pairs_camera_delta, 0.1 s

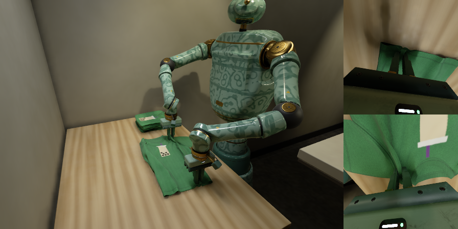R -5 132 1056, -1 92 40, -93 14 -34, 10. L 108 266 752, -1 91 41, -93 15 -34, 10. Base. Camera 560, 0 -92 -40

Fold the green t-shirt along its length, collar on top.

R: position x=-5 y=+4 z=+0 grip=-5 | L: position x=-4 y=+4 z=+0 grip=-5
